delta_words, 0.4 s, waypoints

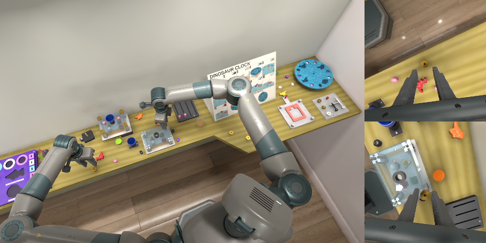R -124 1105 570, 0 100 0, 14 0 99, 32. L -490 1111 355, 0 100 0, -100 0 -5, 38. Base. Camera 2041, -3 88 47, 100 3 0

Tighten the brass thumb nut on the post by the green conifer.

R right 0 cw 14 close 32 L right 0 B500500500
